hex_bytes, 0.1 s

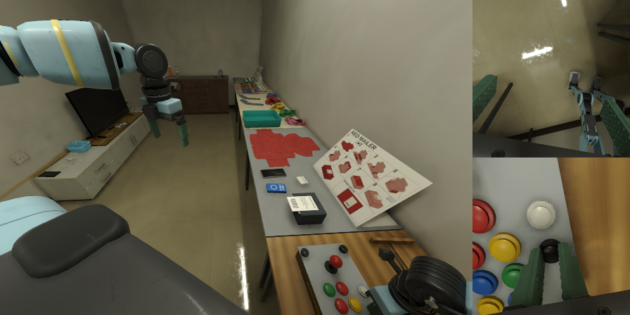R 380 582 100, 0 100 0, 100 0 7, 16. L -209 244 439, 0 100 1, 89 0 -45, 110. Base. Camera 653, 0 59 81, 100 0 0

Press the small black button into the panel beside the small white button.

800800800800800800B6B801804800800800800000800800800
